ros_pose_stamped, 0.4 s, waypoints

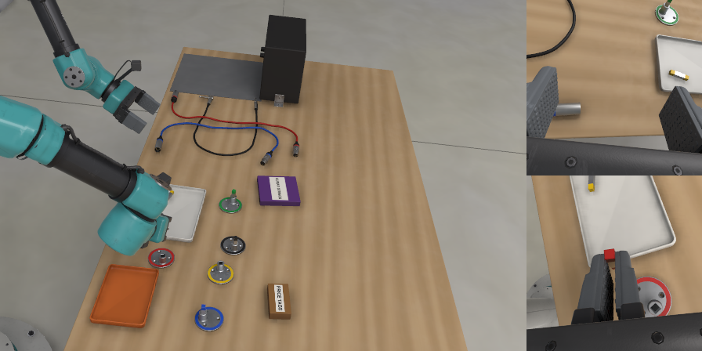R 621 -215 92, 26 75 -61, 92 -38 -7, 7. L 604 141 135, 80 -32 -51, -34 -94 5, 94. Camera 636 -1131 949, 18 77 -62, 98 -16 9
right_pose: {position: {x: 0.6211, y: -0.2149, z: 0.0916}, orientation: {x: -0.755, y: -0.483, z: -0.349, w: 0.272}}
right_gripper: {position: 0.0069}
left_pose: {position: {x: 0.6042, y: 0.1415, z: 0.1347}, orientation: {x: 0.857, y: -0.137, z: 0.485, w: 0.106}}
left_gripper: {position: 0.0940}

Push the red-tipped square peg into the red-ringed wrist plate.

right_pose: {position: {x: 0.6042, y: -0.2407, z: 0.0849}, orientation: {x: -0.828, y: -0.308, z: -0.432, w: 0.182}}
right_gripper: {position: 0.0000}
left_pose: {position: {x: 0.6042, y: 0.1414, z: 0.1347}, orientation: {x: 0.857, y: -0.137, z: 0.485, w: 0.106}}
